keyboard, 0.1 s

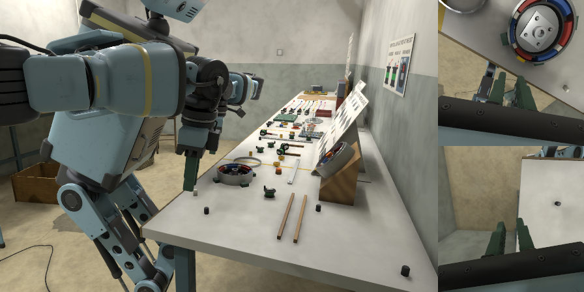R -57 235 546, -14 99 3, 11 -1 99, 21. L -20 293 961, -10 100 0, -2 0 -100, 20. Base. Camera 385, 0 28 96, 100 0 0

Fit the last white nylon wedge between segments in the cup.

R> a9 r4 s20 e2 l2 L> a8 f4 s21 l1
